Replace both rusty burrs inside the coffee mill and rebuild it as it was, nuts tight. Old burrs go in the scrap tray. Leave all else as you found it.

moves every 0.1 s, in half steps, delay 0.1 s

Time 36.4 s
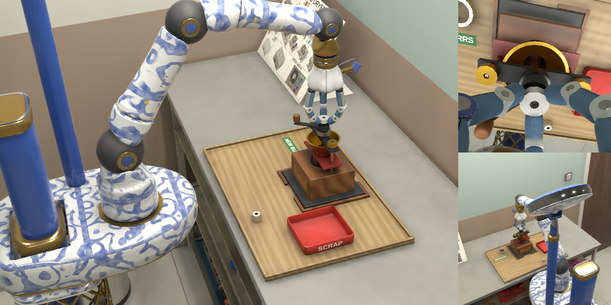C535 R544723604500600500515500401021t500481647i516510646m484509647e467647585

R500500500500392500500
R500500500500392500500
R500498500500392500500m515492492
R500498500500392500500
R500500500502390500500
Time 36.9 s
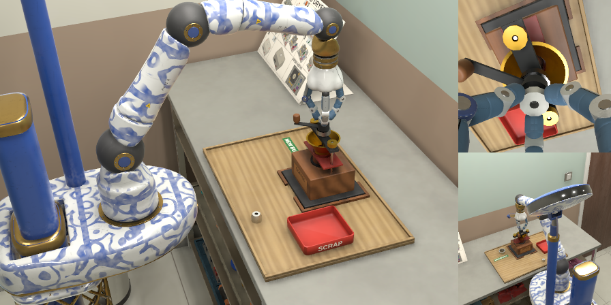C535 R545723604500600500593500462021t500481647i515509646m484509647e468647581

R500500500502390500500
R500500500500392500500
R500500500500392498500
R500498500501392498500
R500498500500392500500
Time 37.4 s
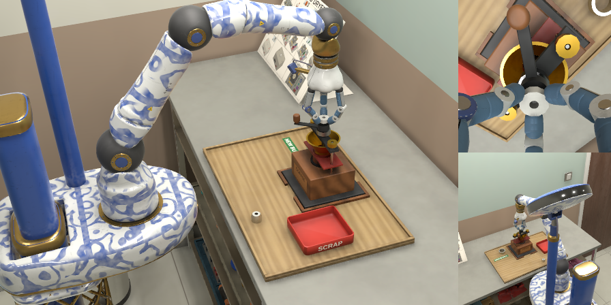C535 R544723604500600500580500561021t500481647i516509646m484509647e469647577

R500500500500390500500
R500500500500390500500
R500498500500392498500
R500500500502392500500
R500500500502392500500
